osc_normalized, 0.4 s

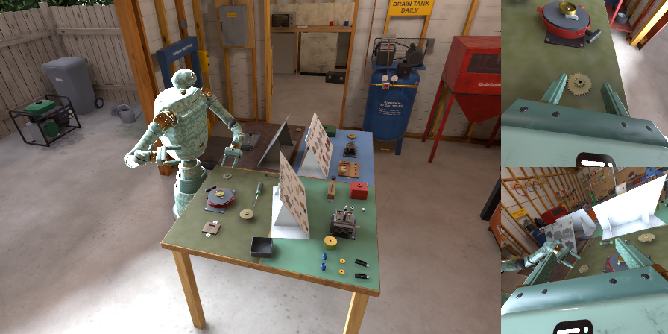R 328 -449 284, 81 58 -7, 56 -81 -18, 110. L 467 -170 68, -1 -82 -57, -100 0 1, 65. Base. Camera 1345 -1553 1150, -38 74 -56, 90 43 -5

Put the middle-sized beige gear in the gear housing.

[0.000, 0.000, 0.000, 0.000, 0.000, 0.000, -1.00, 0.008, -0.009, -0.003, -0.004, 0.006, -0.015, -0.19, 0.000, 0.000, 0.000]
